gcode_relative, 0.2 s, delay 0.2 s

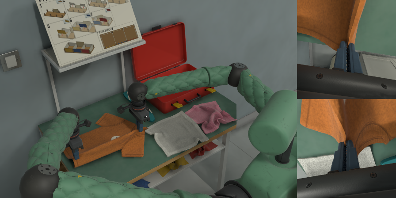R 723 131 876, 0 0 -100, 100 -4 0, 3. L 732 454 876, 0 0 -100, -100 3 0, 3. Camera -408 790 1978, 69 -43 -58, -55 -83 -3

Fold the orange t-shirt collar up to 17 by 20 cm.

T1 G91 G1 X-8.9 Y2.5 Z28.0 A0.0 B0.0 C0.4 S0.3
T2 G91 G1 X-10.9 Y2.3 Z27.5 A-0.1 B-0.1 C0.6 S0.4
